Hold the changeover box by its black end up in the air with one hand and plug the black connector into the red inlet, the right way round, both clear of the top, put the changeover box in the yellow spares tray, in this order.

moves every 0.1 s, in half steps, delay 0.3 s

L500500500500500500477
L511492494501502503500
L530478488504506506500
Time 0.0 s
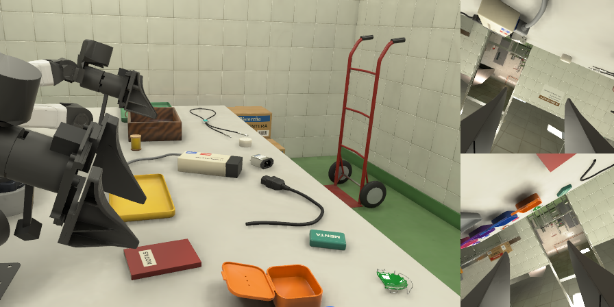C518 R475562366590538520493468594075 L453563517596529503490522597075

L554464474509516513500
L580444471519522516500
L606428472527524513500
L628428472532526511500
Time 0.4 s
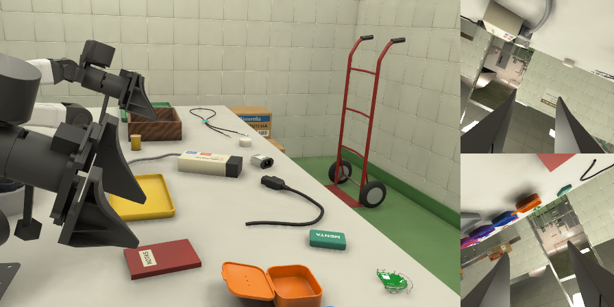C518 R475562366590538520493468594075 L455564513594535495496523597052

L636442469533528513500
L634458463532530517500
L635472457531532519500
L636486449529536523500
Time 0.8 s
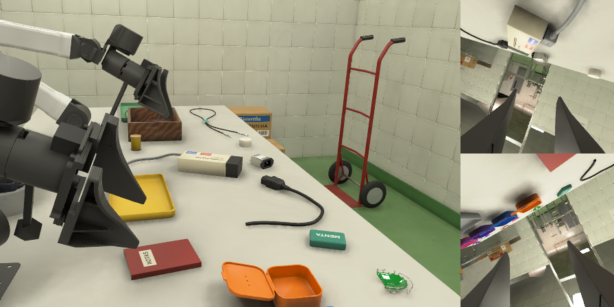C518 R475562366590538520493468594075 L467559506587546483510518598052

L640496437530538525500
L637508429531542528500
L630526424532544530500
L621544420531544532500
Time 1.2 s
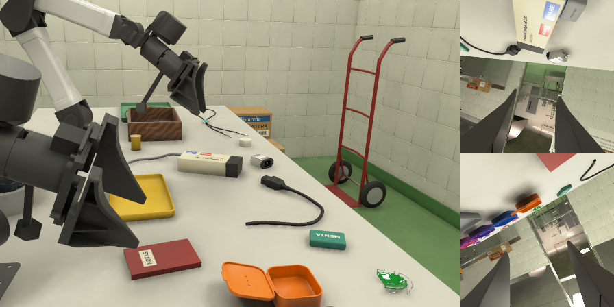C518 R475562366590538520493468594075 L490554496577559473527508596052

L606562419532544535500
L595574421531544537500
L578582424531542537500
L561584427530540536500
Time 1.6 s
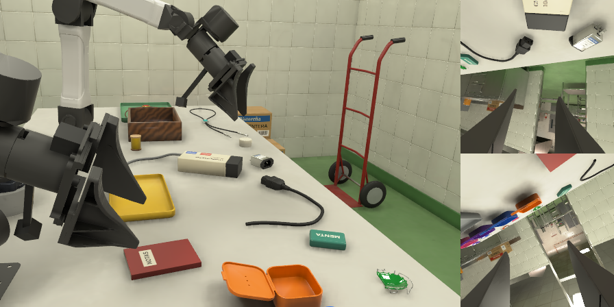C518 R475562366590538520493468594075 L513555483564569466546501589052

L541586435529536533500
L526586444527532532500
L512584455525528532500
L504582469522524528500
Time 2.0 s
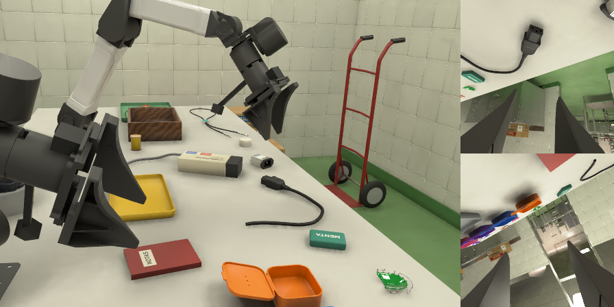C518 R475562366590538520493468594075 L529563470550578463561498579052

L492574483521520525500
L480572495519516525500
L476560504
L472550507
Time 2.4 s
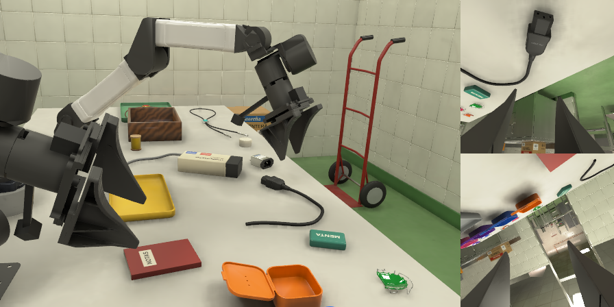C518 R475562366590538520493468594075 L536571462541584463570497571052

hold
hold
L496508500505504503500
L496506505499504497500
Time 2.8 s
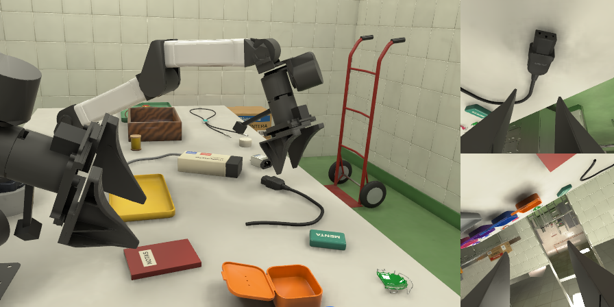C518 R475562366590538520493468594075 L534577462533588465573500569052

L490508511494504495500
L485520513492504494500
L497500507487504485500
L526474497
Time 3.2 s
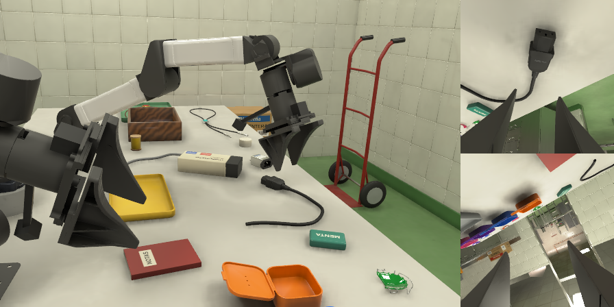C518 R475562366590538520493468594075 L531581463529590467573502568052

L540468494484504468500
L538478494
L527486495
L520484496
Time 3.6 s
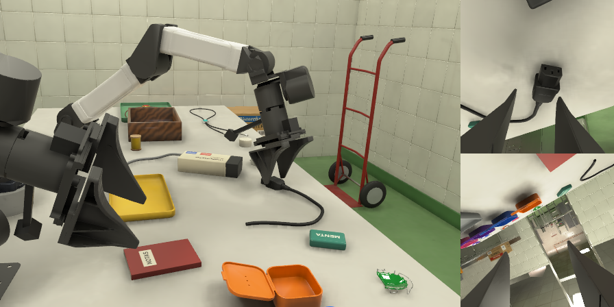C518 R475562366590538520493468594075 L527586465526590465573505568052

hold
hold
hold
L514472498494502489460
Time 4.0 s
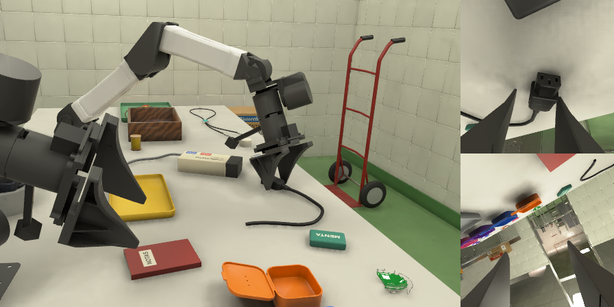C518 R475562366590538520493468594075 L529588465531588463573503568052

L514472498494502489460
L513472500496502489460
L511472501496502489473
hold
hold
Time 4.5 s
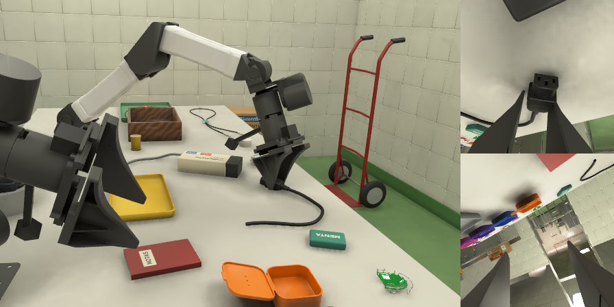C518 R475562366590538520493468594075 L529588464531587462574503568026

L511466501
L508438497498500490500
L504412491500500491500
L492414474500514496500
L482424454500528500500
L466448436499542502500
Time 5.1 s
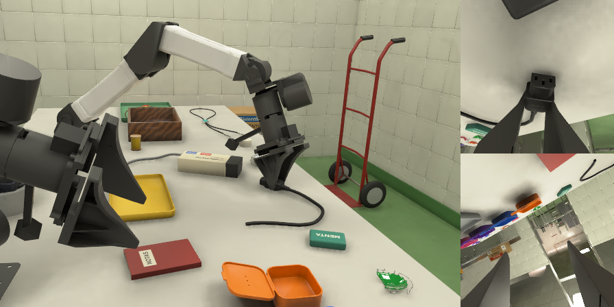C518 R475562366590538520493468594075 L529588464531587462574503568026

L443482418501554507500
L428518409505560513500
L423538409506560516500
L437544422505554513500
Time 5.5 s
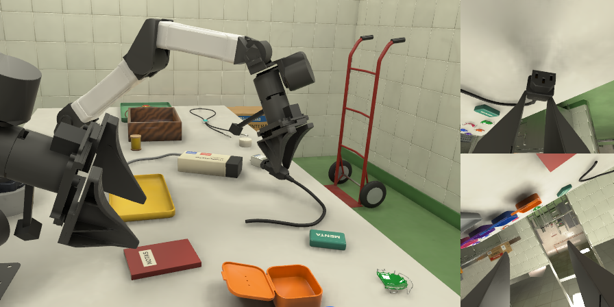C518 R475562366590538520493468594075 L530574459534585459579498561027

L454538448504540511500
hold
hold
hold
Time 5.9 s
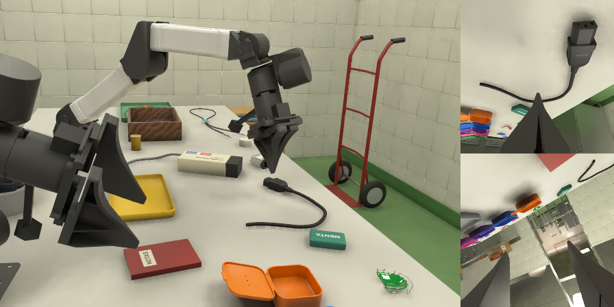C518 R475562366590538520493468594075 L522576447520587454592500540000

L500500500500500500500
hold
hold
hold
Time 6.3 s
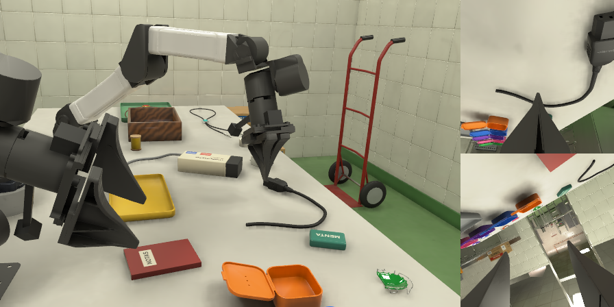C518 R475562366590538520493468594075 L520576445517587454594500534000

hold
L503500504500498500540
L515490516497486496540
L530478534497474492540
L540478552495460491527
L551470570493448490500
L560458579493440486500
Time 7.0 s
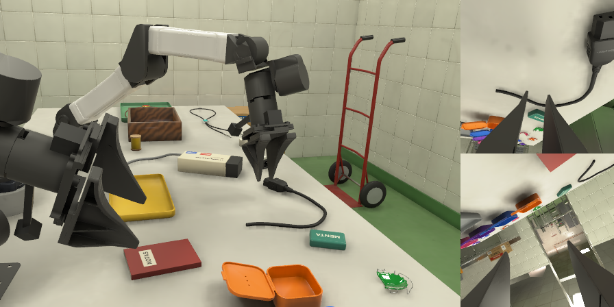C518 R475562366590538520493468594075 L520577445517587454593501536042

L564460576492438485500
L557494571494446489500
L547536564498458495500
L534560549501470498500
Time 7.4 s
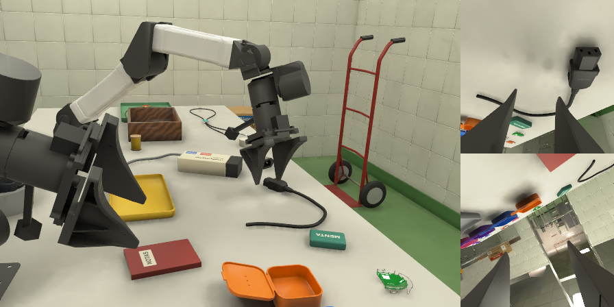C518 R475562366590538520493468594075 L525579456525587458583502555051

L526564534
L520558518
L515554509
L513542506
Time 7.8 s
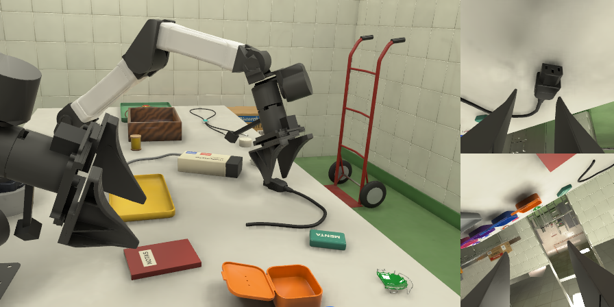C518 R475562366590538520493468594075 L529584463531587462574503567051

hold
hold
hold
L503528508501496503460
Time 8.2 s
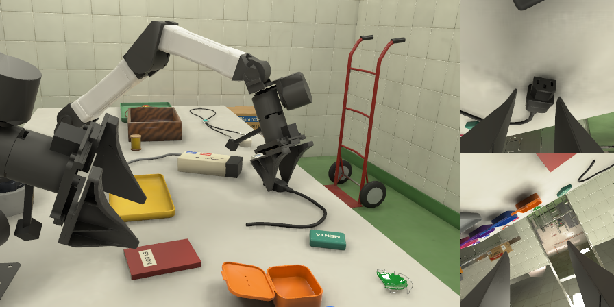C518 R475562366590538520493468594075 L530588464533586462573502569051

L500528509503496504460
L500528509503496504460
L500528509503496504473
hold
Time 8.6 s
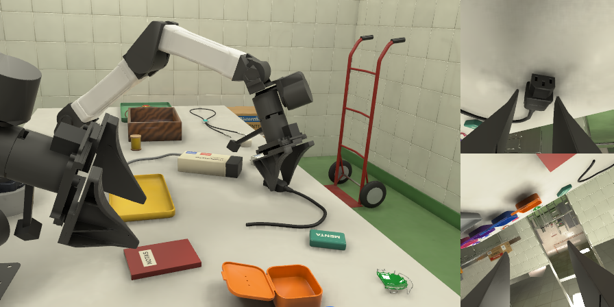C518 R475562366590538520493468594075 L531588463534586462573501569027

hold
L505480504501496498500
L507436494499500493500
L497402474498514490500
L484378453496530489500
L469386435497542488500
L449414416500554491500
L429448407502558496500
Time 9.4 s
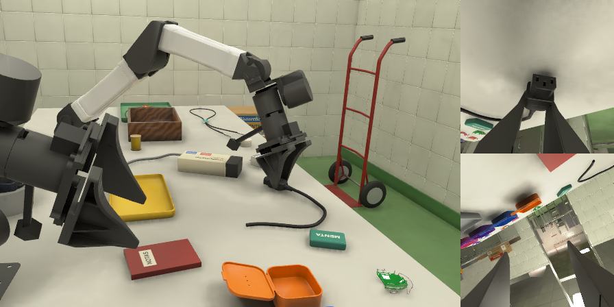C518 R475562366590538520493468594075 L531584463535585461574501568026

L424468407503560499500
L427502420503558504500
L432538433503554508500
L450564446502546505500
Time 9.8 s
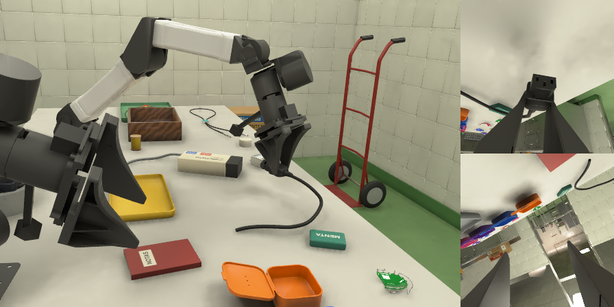C518 R475562366590538520493468594075 L528576454531585457584498554026

L467584453501540503500
L475596468503530504500
L490590475
L498572481
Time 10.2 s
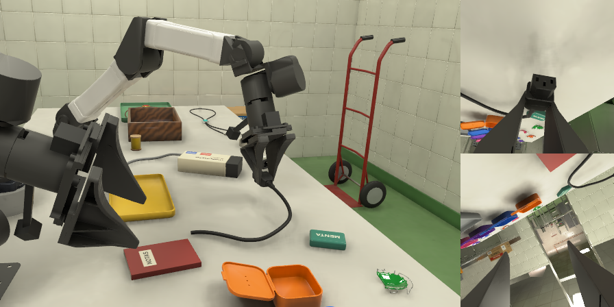C518 R475562366590538520493468594075 L518579443517586453595498531026

hold
hold
hold
hold
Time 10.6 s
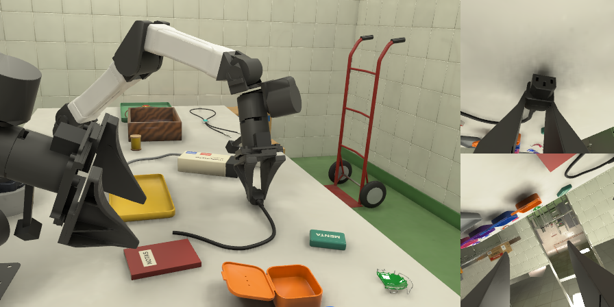C518 R475562366590538520493468594075 L516587441513587453597499524026

hold
L493534492500506504540
L493534492500506504540
L493534492500506504540
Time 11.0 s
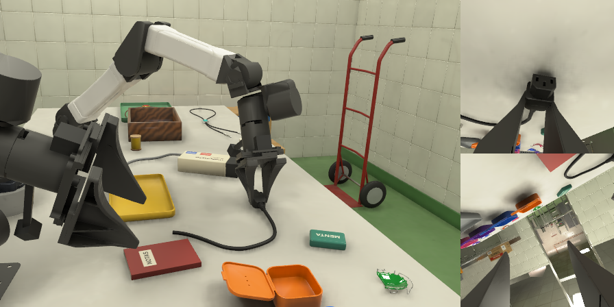C518 R475562366590538520493468594075 L517588440514587452597497523026

L493532492500506504524
hold
hold
hold
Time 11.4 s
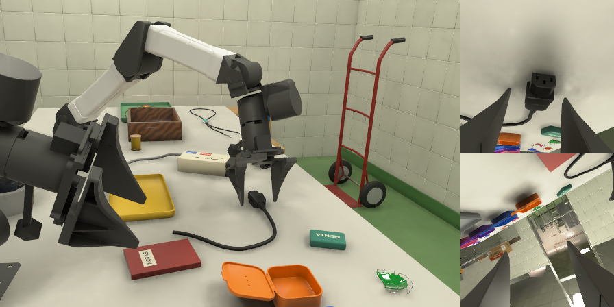C518 R475562366590538520493468594075 L517588440514587452597497523066

hold
L493522492498504504500
L501480494498504499500
L504432500497498496500
L506390516497484496500
L504362535501468498500
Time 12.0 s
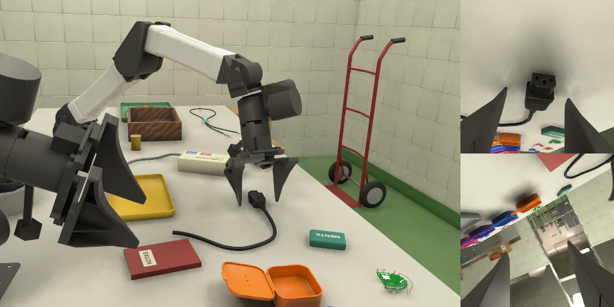C518 R475562366590538520493468594075 L517588440514587452597497523075

L487380560506454507500
L469406585508444515500
L467424604510436516500
L470440612508432515500
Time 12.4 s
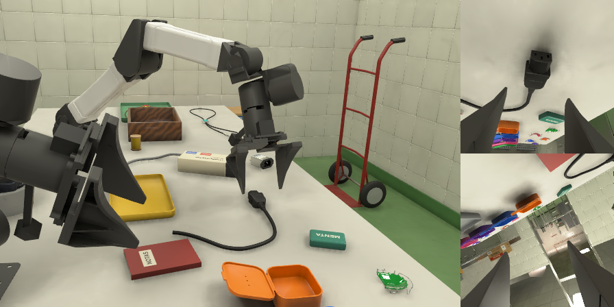C518 R475562366590538520493468594075 L518577441518586452596497529075

L480454608508432511500
L491464600506432507500
L495468595505434503500
L496470593504434502500
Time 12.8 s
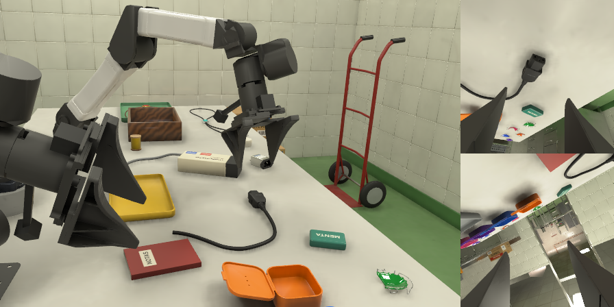C518 R475562366590538520493468594075 L515569453523588459587501550075

L495472595504434500500
L496474598504432500500
L494480599504432500500
L493490596504434500500
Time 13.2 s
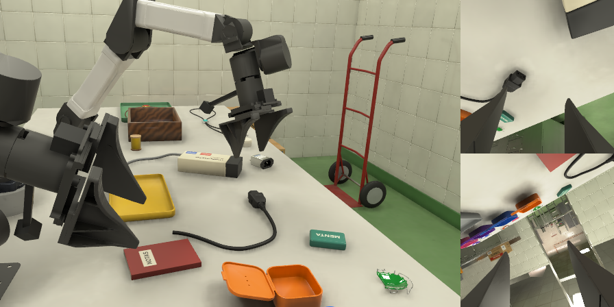C518 R475562366590538520493468594075 L512569467527592470567505574075

L493502585504438500500
L495516573506442501500
L500538553507450503500
L504554535506458505500
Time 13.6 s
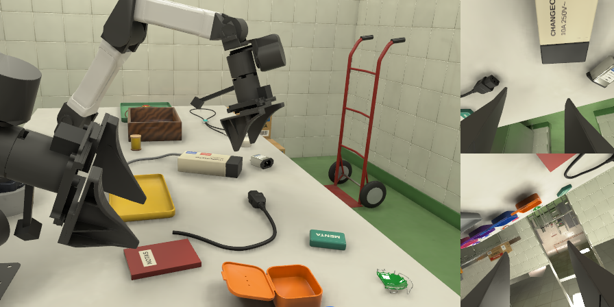C518 R475562366590538520493468594075 L510570481529594481543505590075

L505546522505470503500
hold
hold
hold
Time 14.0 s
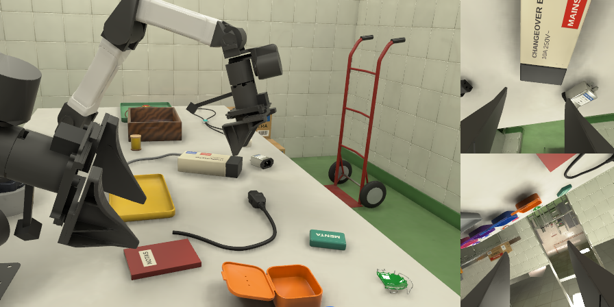C518 R475562366590538520493468594075 L509575486528595488527504596075

L502512505498490495500
L496508503493490490500
L494518504492490489500
L496518503491488487500
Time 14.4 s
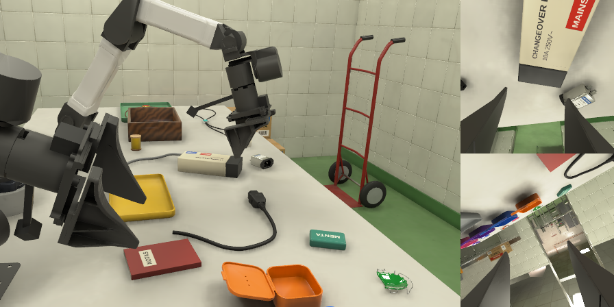C518 R475562366590538520493468594075 L509577486529595489523504597075

L511510501
L519510498
L517526497493494488500
L511540496495494496500
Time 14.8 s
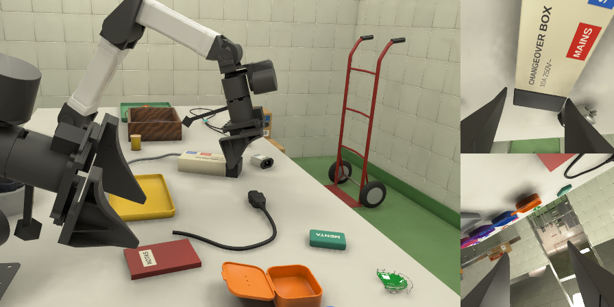C518 R475562366590538520493468594075 L505584487527596489520505598075

L508536497
L507528499496496500500
hold
L500524500
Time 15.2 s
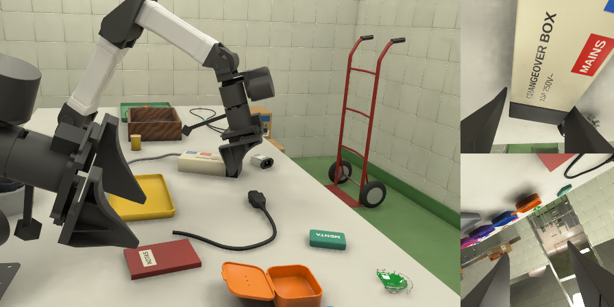C518 R475562366590538520493468594075 L506588487530595489519506598075

L498524499496496503460
L498524499496496503460
L498524499496496503460
L497524501496496503490
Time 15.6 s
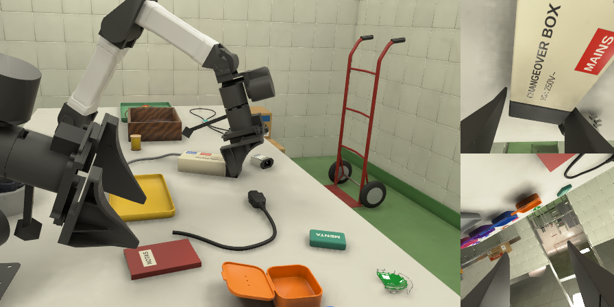C518 R475562366590538520493468594075 L507588487531594489519506598064

L497524501496496505490
L497524501496496505490
L498514499496496503500
L502462496496496498500
L503404495494496493500
L499358497495498491500
L496318503496500489500
L490292511
L477294520497494492500
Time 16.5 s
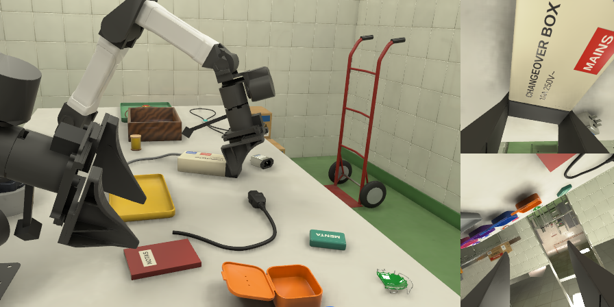C518 R475562366590538520493468594075 L507587487531594489518506598060

L469342534500470504500
L461398546501444516500
L453424553499422515500
L451428559498410510500
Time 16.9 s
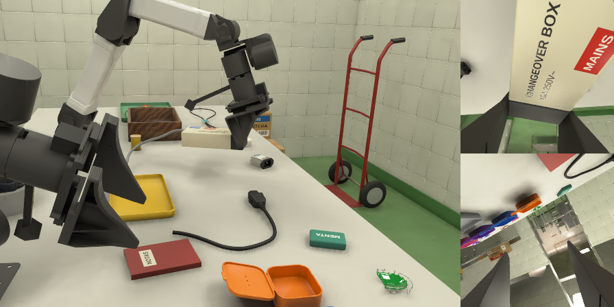C518 R475562366590538520493468594075 L510566486537592488518506598060

L451444563497404507500
L453448567497402501500
L470442568494400489500
L483444569494400480500
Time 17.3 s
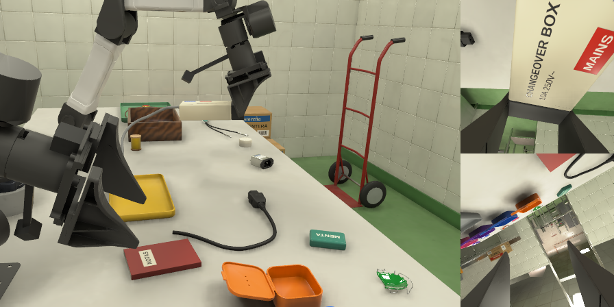C518 R475562366590538520493468594075 L507553492535594497490507599060

L486456568492402479500
L488468567490402480500
L490478564488402479500
L493482563487402476500
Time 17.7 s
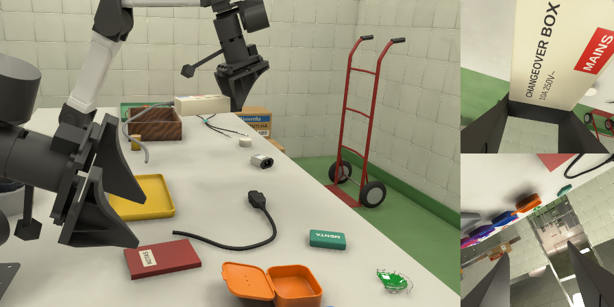C518 R475562366590538520493468594075 L503549501535593510450510586060

L494486559487402476500
L493490557486402478500
L489498552485402484500
L480512548484402492500
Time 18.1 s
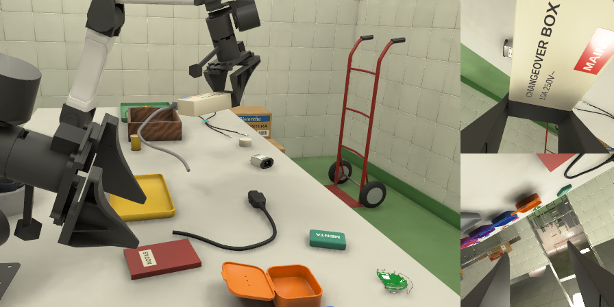C518 R475562366590538520493468594075 L501550509532593519423513563060

L479536541484402501500
L478558534483402508500
L479570521481402513500
L483582512477406516500
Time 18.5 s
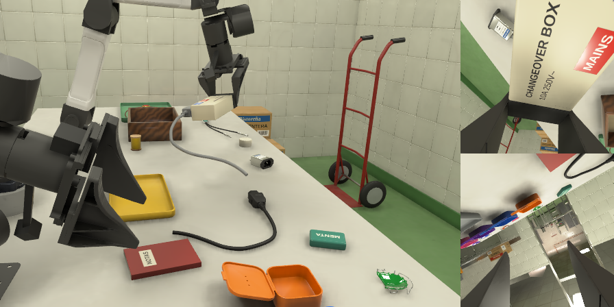C518 R475562366590538520493468594075 L499553516525593526405518526060

L495610511481424517500
L505634509483448517500
L505642504488468516500
L511638501490482513500
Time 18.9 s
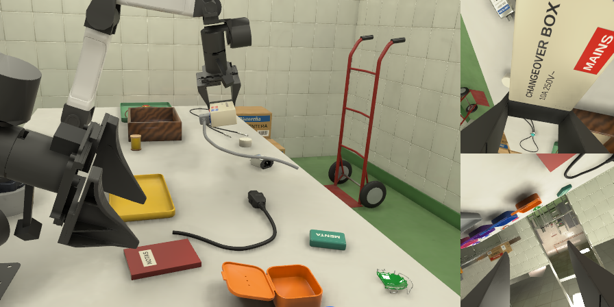C518 R475562366590538520493468594075 L497562520509596526403515480060

L512622499492488507500
L513600500496492505500
L511570501
L513544500
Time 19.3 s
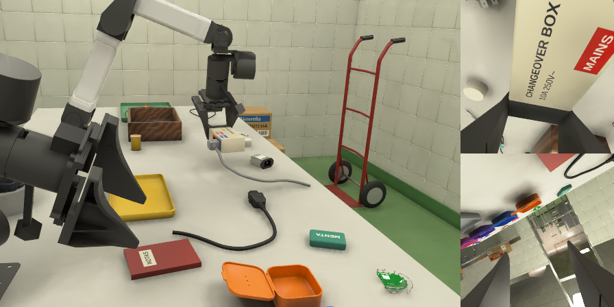C518 R475562366590538520493468594075 L494581522493597523406501465060

hold
hold
L512530499495494496515
hold
L509528500
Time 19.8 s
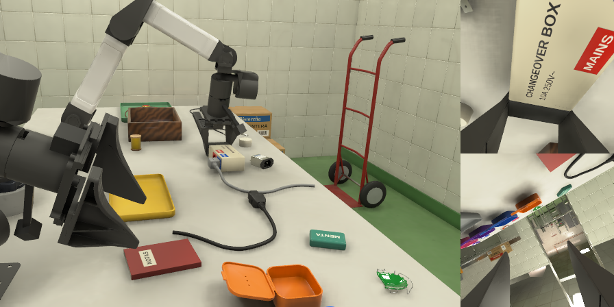C518 R475562366590538520493468594075 L494588522490597523407499464060

hold
R508496506496496498477 L498494499496498500500
R520490518492486498500 L491440500496502500500
R534490536486476498500 L486400498490518502500
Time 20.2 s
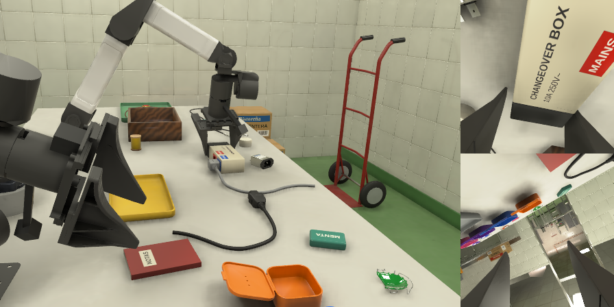C518 R475562366590538520493468594075 L496589522493597523407501464075

R547488551480466495500 L483376494482540505500
R558480560478458490500 L484382492470564508500
R564468565480454482500 L472418489460584514500
R570460568480450477500 L458456485454596518500
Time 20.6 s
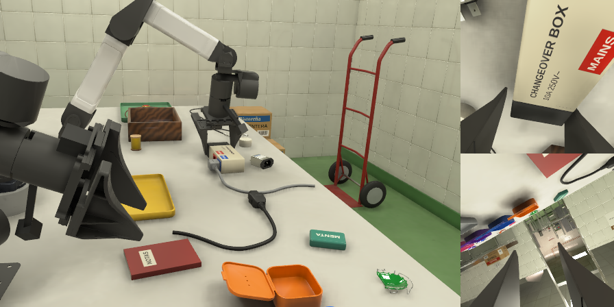C518 R475563369588541525488468594052 L495587522491597522406499465075

R573458574481448475500 L454480481451604519500
R575458581481444474500 L457494478449610514500
R574462583483442474500 L465498479448614507500
R574470583482440476500 L472494485449614496500
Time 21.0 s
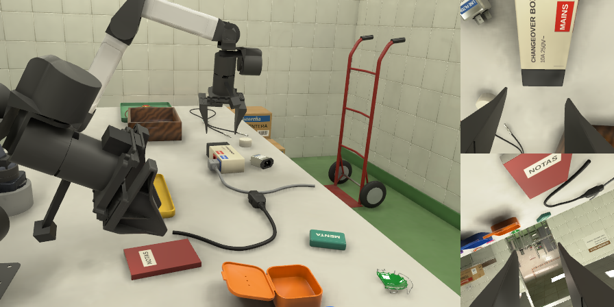C518 R480567380577549542467474591052 L495573523495599512400496497075

R572474582484440477500 L476490489450614488500
R567478582485440480500 L481490493451614482500
R558486584485440484500 L485494495452614475500
R551492585484440488500 L484502497451612473500
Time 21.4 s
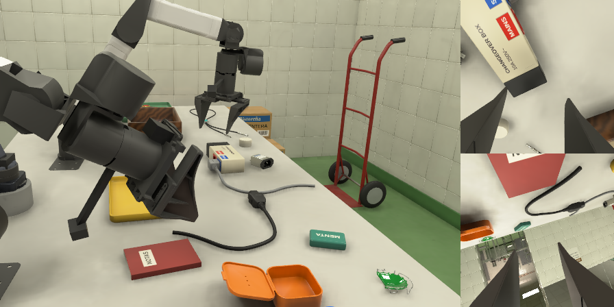C518 R488567391565552556445482581052 L490572521494600495410496544075

R546496586485440491500 L476512495450610470500
R543500582484440492500 L483510499456610462500
R537506577482440496500 L498496504464608445500
R531514574481440498500 L509492504468608436500
